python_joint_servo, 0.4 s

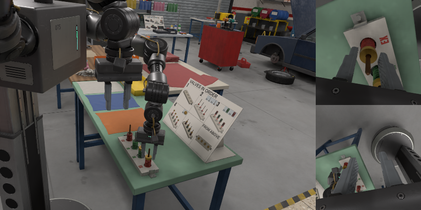R joints 140 41 -126 128 -68 28 -129, 419 -291 412, 0 0 -100, -87 -50 0, 36. L joints 81 -6 -115 75 -64 -3 87, 483 -13 68, 0 0 -100, -100 -7 0, 34. Torso joints 845. Base. Camera 593 -883 697, -10 91 -41, 98 16 11
right.servo_j([2.437, 0.708, -2.191, 2.228, -1.182, 0.493, -2.251])
right.gripper.move(0.036)
left.servo_j([1.407, -0.108, -2.013, 1.313, -1.121, -0.054, 1.517])
left.gripper.move(0.034)
torso.move(0.845)
base.move(0.000, 0.000, 0.000)

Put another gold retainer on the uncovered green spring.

left.servo_j([1.416, -0.103, -2.006, 1.326, -1.129, -0.051, 1.523])
left.gripper.move(0.044)
base.move(0.000, 0.000, 0.001)
